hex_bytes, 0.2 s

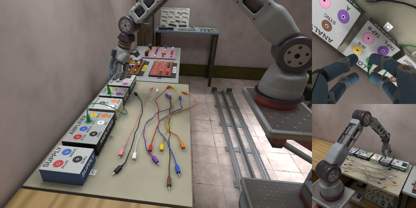R -188 377 939, -31 95 6, 53 22 -82, 18, tips 18 -17 146, 18 17 147, -18 17 147, -18 -17 147. Base. Camera 514, 1 49 87, 100 -2 0

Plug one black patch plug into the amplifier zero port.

85D7EF7A189F9026AAEEA8008148048007F48008007F180080080D800800800800
